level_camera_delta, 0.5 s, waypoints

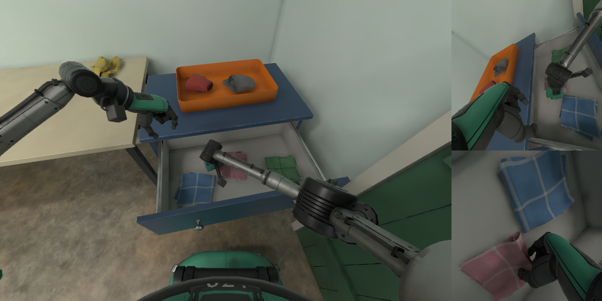R -8 637 389, 58 65 49, -75 67 -1, 11, tips 15 29 125, 15 65 125, 7 43 71, -10 40 65, -22 40 57. L -185 373 344, -2 100 -1, -77 -2 -63, 28, tips 15 -17 124, 15 -77 126, 6 -44 74, -10 -40 66, -21 -39 59. Base. Head 0 45. Camera 1254, 0 81 58, 100 0 0

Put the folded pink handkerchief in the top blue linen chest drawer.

R489498498499500501513t500491500i500508500m500500503r500501502l501499503 L500501500500500500499t500499500i500500500m500500500r500500500l500500500 B500500500
